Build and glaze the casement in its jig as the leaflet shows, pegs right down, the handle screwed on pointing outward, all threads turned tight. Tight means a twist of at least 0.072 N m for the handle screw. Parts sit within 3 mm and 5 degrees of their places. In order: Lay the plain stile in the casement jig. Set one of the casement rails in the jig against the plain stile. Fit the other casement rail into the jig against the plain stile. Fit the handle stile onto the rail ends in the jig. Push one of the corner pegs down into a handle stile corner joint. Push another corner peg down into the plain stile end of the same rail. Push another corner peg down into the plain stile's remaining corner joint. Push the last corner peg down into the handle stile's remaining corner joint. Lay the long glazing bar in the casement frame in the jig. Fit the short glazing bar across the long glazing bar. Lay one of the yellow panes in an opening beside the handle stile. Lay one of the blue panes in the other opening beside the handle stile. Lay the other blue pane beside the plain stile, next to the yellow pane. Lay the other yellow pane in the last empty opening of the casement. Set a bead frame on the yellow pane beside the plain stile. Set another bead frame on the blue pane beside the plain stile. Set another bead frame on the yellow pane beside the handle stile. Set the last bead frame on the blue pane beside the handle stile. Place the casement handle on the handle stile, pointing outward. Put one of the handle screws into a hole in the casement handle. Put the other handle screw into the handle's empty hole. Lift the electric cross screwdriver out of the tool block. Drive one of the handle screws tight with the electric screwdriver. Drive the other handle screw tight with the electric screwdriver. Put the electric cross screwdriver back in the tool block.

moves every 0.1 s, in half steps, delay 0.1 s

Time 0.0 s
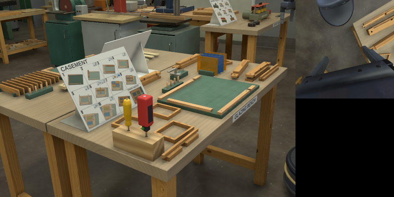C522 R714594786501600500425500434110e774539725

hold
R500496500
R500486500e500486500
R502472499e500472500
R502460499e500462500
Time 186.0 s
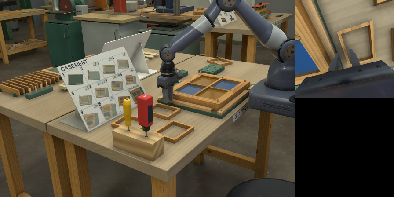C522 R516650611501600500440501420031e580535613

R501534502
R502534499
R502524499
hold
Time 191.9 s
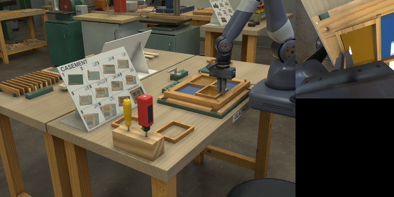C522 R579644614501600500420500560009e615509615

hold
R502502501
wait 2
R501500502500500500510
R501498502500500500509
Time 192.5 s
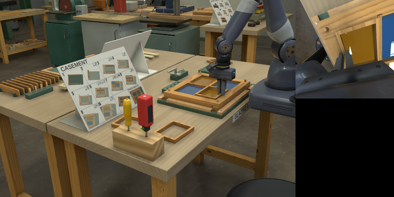C522 R579645614500600500420500560009e614509615

hold
hold
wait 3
R497482497
R488466489500500500514
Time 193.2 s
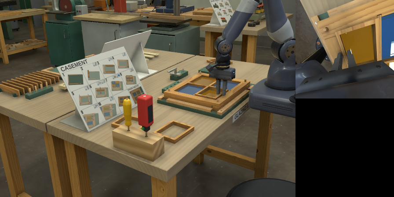C522 R579645614500600500420500560018e614509615

R467456474
R448456457500502500500
R429462442
R418474433
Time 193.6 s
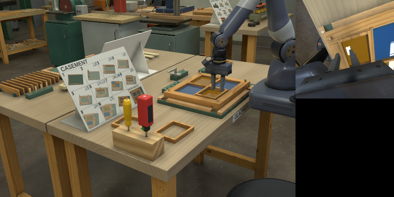C522 R571636608500600501421500561032e619507613

R410488428500502500500
R410496427
R410500428
R410500428498502501500
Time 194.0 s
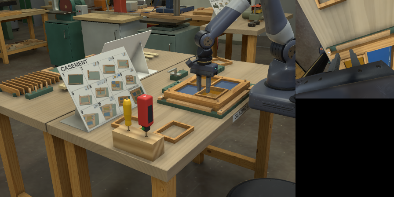C522 R552633592501600501422500562032e608513606

R408500427
R410500428
R412508428499502502500
R412518428
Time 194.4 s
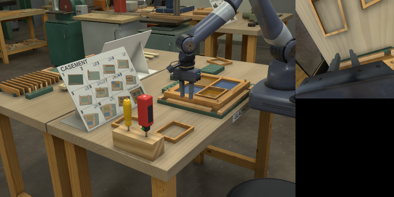C522 R532633577501600501422500563032e595523598

R421538438
R435554448
R451556462
R467548472
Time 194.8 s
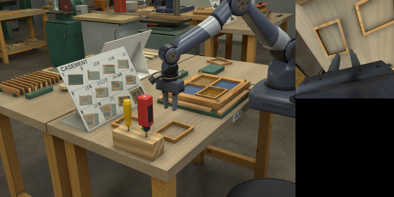C522 R514641563501600501423500563032e582539589

R478536481
R486524489
R495510497
hold
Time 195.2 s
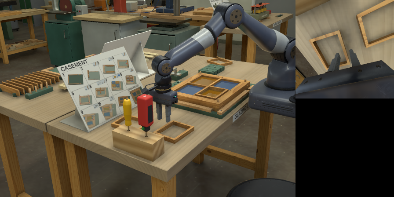C522 R508650558500600501423500564032e577549586

R502498501500502500500
hold
hold
hold
